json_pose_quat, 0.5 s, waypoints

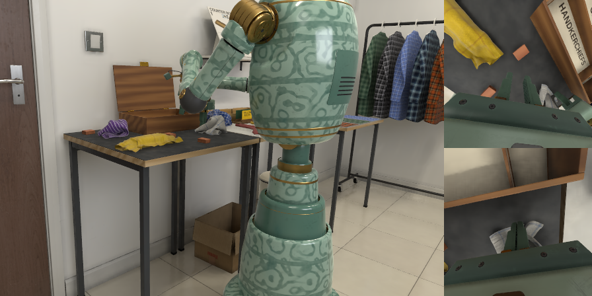R 557 -83 833, 4 0 -100, 3 -100 0, 1. L 486 117 920, 24 0 -97, 62 -77 15, 24. Base. Camera -597 1108 1094, 64 -74 -22, -75 -66 4
{"right": {"position": [0.557, -0.083, 0.833], "rotation": [0.001, -1.000, -0.017, -0.019], "gripper": 0.001}, "left": {"position": [0.486, 0.117, 0.920], "rotation": [0.041, 0.934, 0.336, 0.112], "gripper": 0.024}, "base": [0.000, 0.000, 0.000]}

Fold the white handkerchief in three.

{"right": {"position": [0.553, -0.071, 0.832], "gripper": 0.025}, "left": {"position": [0.485, 0.117, 0.920]}}
